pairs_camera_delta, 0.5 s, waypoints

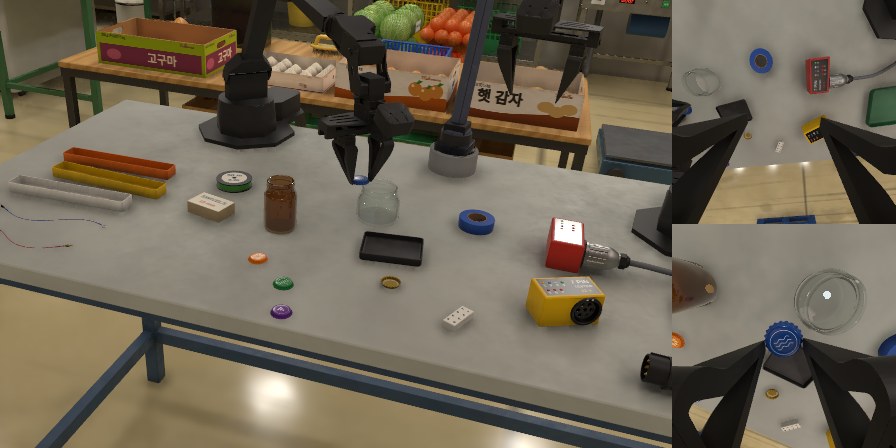R 43 -79 1141, -2 91 41, 89 -17 43, 34. L 295 -197 1024, -6 89 44, 89 25 -38, 66. Camera 565, 5 -88 -47

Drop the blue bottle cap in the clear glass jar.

R: position x=+36 y=-12 z=+39 rotation rx=-1.7 ry=+1.8 rz=+0.0 grip=-1 | L: position x=+0 y=+0 z=+0 rotation rx=+0.1 ry=+0.0 rz=+0.1
